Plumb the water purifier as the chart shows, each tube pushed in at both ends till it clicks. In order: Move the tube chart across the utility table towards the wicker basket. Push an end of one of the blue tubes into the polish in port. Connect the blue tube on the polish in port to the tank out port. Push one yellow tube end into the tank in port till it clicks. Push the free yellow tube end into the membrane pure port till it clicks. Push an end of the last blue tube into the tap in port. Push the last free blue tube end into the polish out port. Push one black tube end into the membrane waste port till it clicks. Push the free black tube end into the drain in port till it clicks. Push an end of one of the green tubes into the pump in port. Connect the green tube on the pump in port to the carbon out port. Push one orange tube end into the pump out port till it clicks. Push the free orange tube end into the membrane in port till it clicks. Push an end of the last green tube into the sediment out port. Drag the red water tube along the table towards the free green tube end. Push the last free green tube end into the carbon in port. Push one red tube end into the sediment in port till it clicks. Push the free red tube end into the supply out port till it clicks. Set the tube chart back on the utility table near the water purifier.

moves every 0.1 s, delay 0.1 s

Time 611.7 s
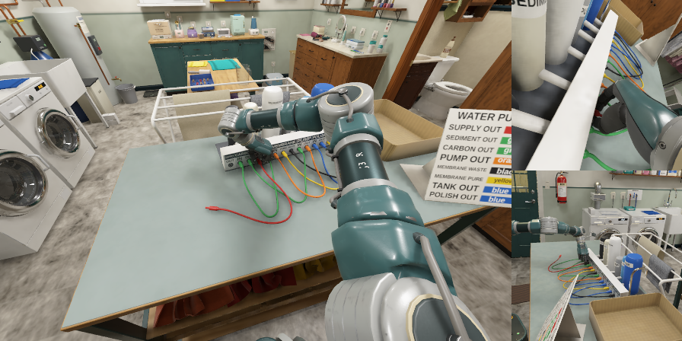C543 R504623393496599510598502520019t513530624i518564625m505564625r490542558l478540553e547547339 E464543

R504501483505515498500i504500500r500499506
R502501489503510499500t501500500i504500500m501501500r500500504l500500502
Rr500500504l501500502
Rr500500502
Rt501501501i501498501m500498501r500500502l501500503
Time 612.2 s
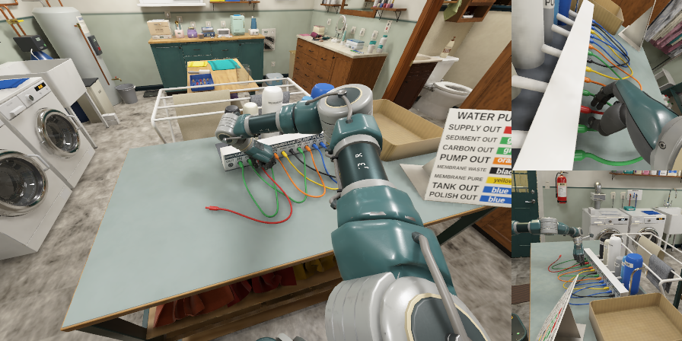C543 R506624389499599515600500506021t514528624i523565625m506565625r490540565l479539558e546547339 E464543

Rt501503501i500496501m500496501l500500502
Rt501504500i500495500m500496500r500500501
Rt500505500i500493499m500494500
R500499499t500505500i500493500m500494500
Rt500504500i500494500m500495500
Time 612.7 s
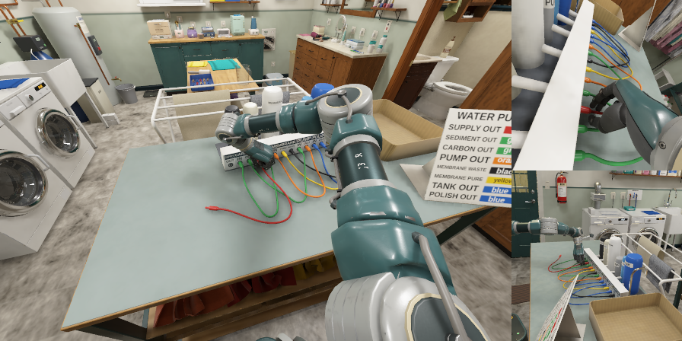C543 R506624389499599515600500506009t515534624i524557626m506558626r490540566l479539559e546547339 E464543

Rt500504500i500494500m500494500
Rt500505500i500493499m500494499
Rt500506500m500493499
Ri499499499m500492498
Rt500509497i498494498m499494497
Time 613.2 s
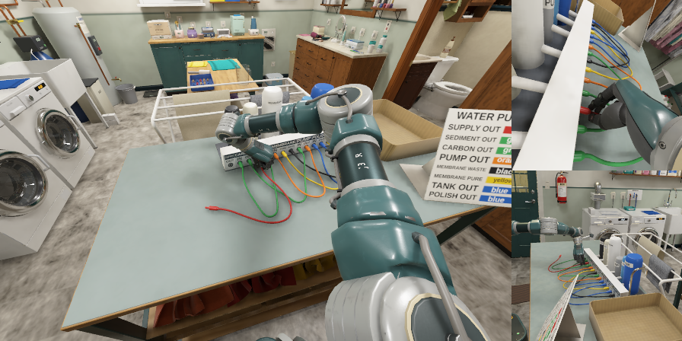C543 R506624389499599515600500506004t516535626i525553626m507555627r490540566l479539559e546547339 E464543

Rt501524491i496487495m499487493r500500498l500501498
Rt503535483i494481492m498482489r500500497l501500497
Rt504539480i494479490m498480488l501501497
Ri493480491r500500497l501501498
Rr500500497l501500498
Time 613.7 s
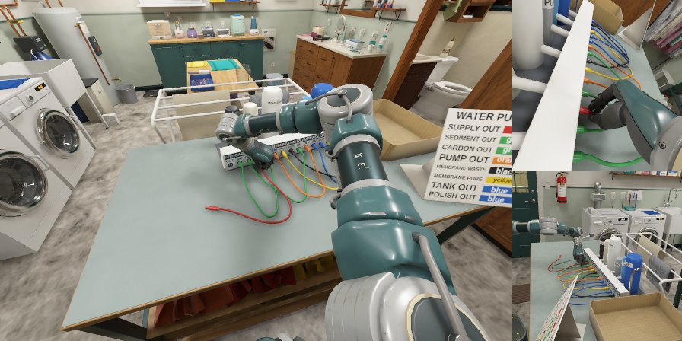C543 R506624389499599515600500506001t515536625i524551626m505553626r490541562l479540556e546547339 E464543

Rm499481489l500500498
R500500500r500500497l500500498
Rl500500498
R501500500r500501497l500501498
R501500501l500501498
hold
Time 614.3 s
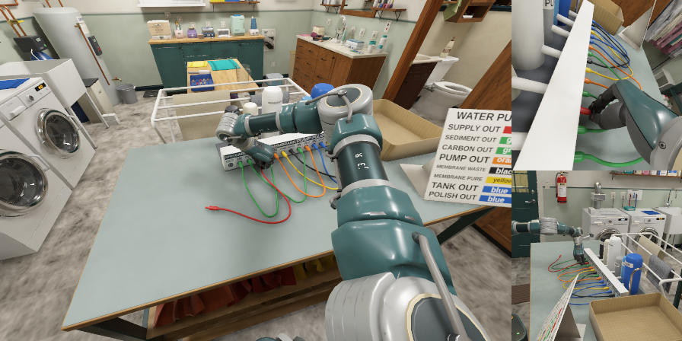C543 R506624389499599515600500506001t515536625i524551626m506553626r490541558l479540553e547547339 E464543

Rr499501498l500501499
Rl500501499
hold
Rr500501499
R498499503501503500500
R496498505501506501500
R495498507502507501500r500501500
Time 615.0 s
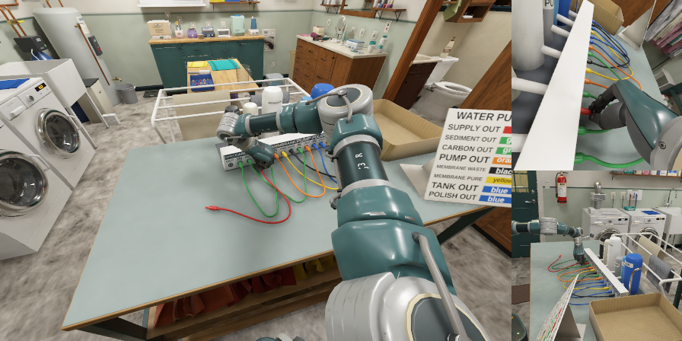C543 R506624390500599515600500502001t515536625i524551626m506553626r490543556l478542551e545548340 E464543

R495498509502506501500
R495498509502505501500
R495498510502504501500
R495498509
hold
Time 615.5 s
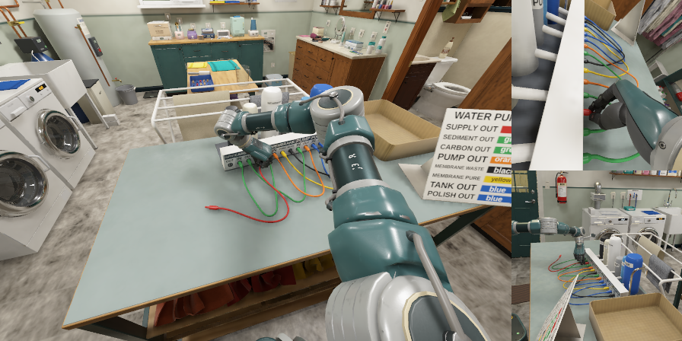C543 R505623392501599516600500494000t515537625i523551626m506553626r490543556l478542551e542548341 E464543

R495499506
hold
R495499506
hold
R496499506
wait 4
R497500504501495500500
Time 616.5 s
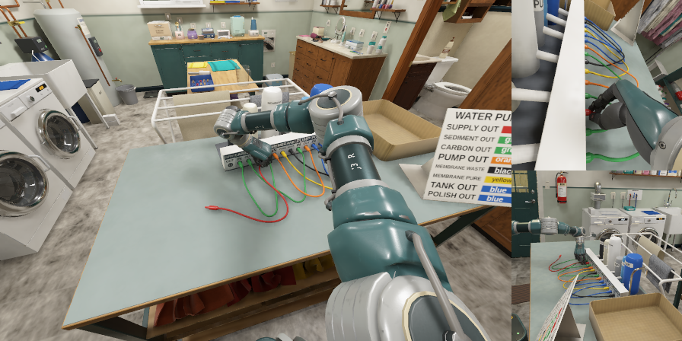C543 R505623392501599516600500494000t515537625i523551626m506553626r490543556l478542551e542548341 E464543

R498500502500490500500
R500501500500490500500
R501501498500492500500
hold
R499500498
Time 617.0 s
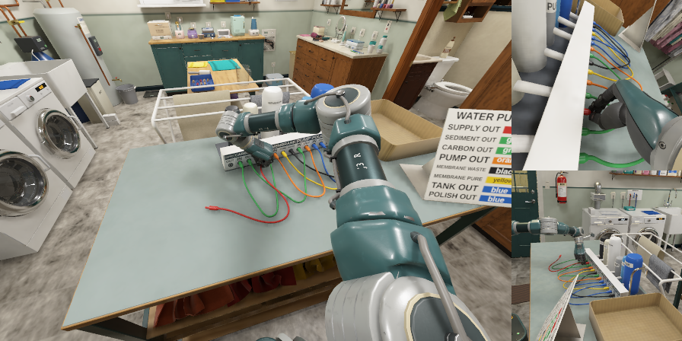C543 R506623391499599516600499507000t515536625i524551626m506553626r490543556l478542551e546547339 E464543

hold
hold
R498500499500501500500t504534484i495483493m499485491r500500501l500500501
R498500500t502517493i499497498m500497496r500499502
R497500500500501501500t500496499i501512500m500511499r500499505l501499504
R497500500t500488499i499517499m500516499r500498505l501498505
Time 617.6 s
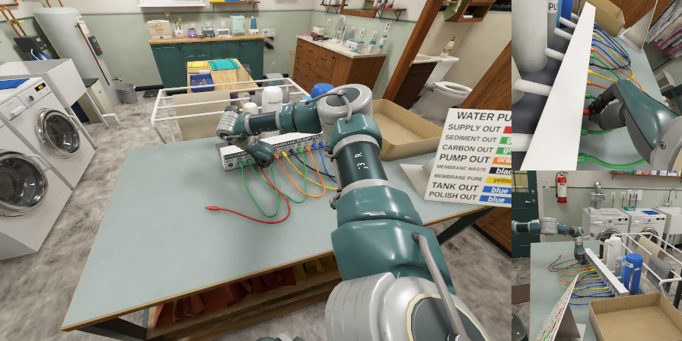C543 R506623391499599516600500507002t515537625i525552626m506555626r490542557l478542552e546547339 E464543

R498500499t500485500i500517499m500515500
R499498496i499511499m500508500r500500502
R502488492499495500500t500496500i499504500r500500502l500500502e508491497
R505477487497490500500t500499500i499500500r500500502
R509476476496485501500r500500502l500500502
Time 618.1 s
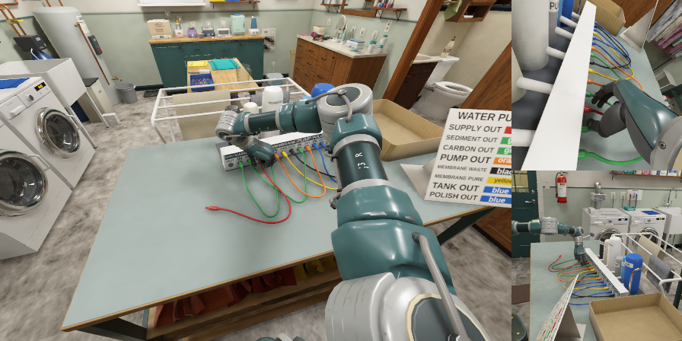C543 R506618388498599514599500513032t515523624i524570625m506570625r490541563l478540558e550544338 E464543

R513481467495483501500t500501500m500499500r500500502
R514486465496484501500
R512489469497487501500r500499501l500499501
R507494481498493500500r500499501
R502498492
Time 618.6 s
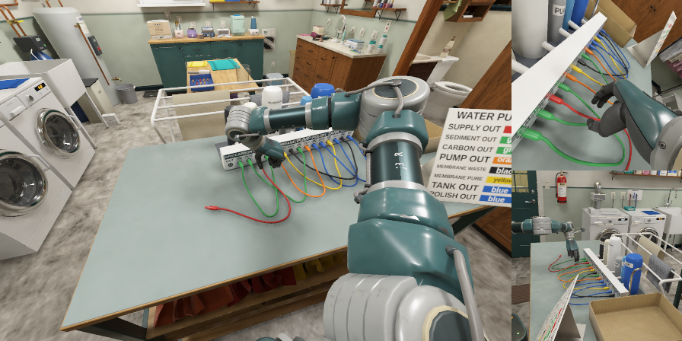C543 R512611374494600507593503536030t515524624i524570625m506569625r490540566l478539559e566542333 E464543

Rl501500500
R499500499
hold
hold
hold
R488500490500492500500
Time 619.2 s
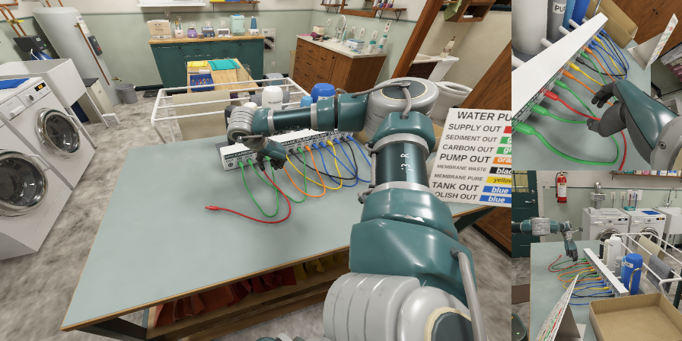C543 R512612374494600506593503537030t515524624i524570625m506569625r490540566l479539559e566542332 E464543

R476502480500484499500
R468503473500477499500e489494503
R466503472500473499500
R466503472500470499500
R467503474500469499500
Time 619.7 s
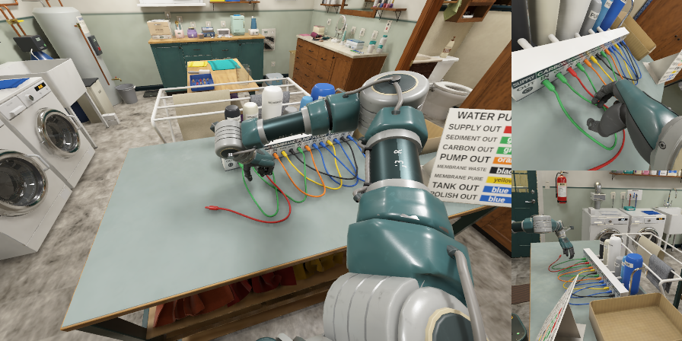C543 R495614360494600503567502574030t515524624i524570625m506569625r490540566l479539559e560539334 E464543

R468503474501469500500
R468503473501470500500
R466503472501470499500e485495503
R465503472501471499500
R467503473500477500500
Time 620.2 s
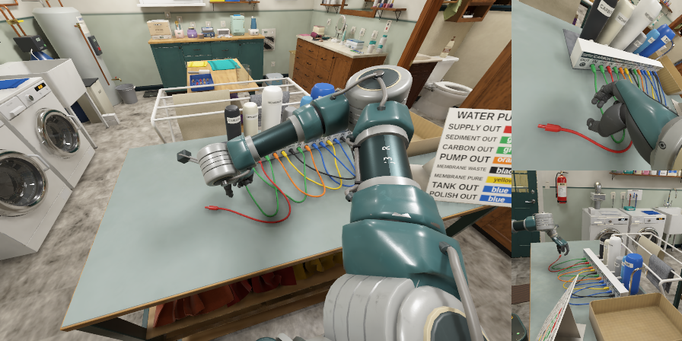C543 R479615348494600502524500597030t515524624i524570625m506569625r490540566l479539559e553537336 E464543

R473503477500485500500
R484501486500493500500
hold
hold
R501500499500500501500
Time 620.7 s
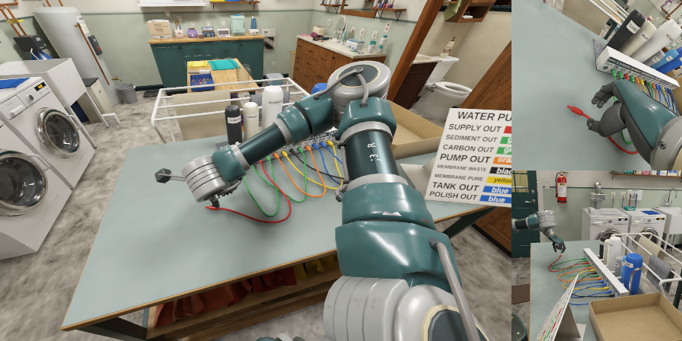C543 R472616342494600501510500600030t515524624i523570625m506569625r490540566l479539559e547537337 E464543

hold
hold
hold
R493507500t500504500i500496500m500496500
R486515501500499500500
R483519502t500504500m500496500
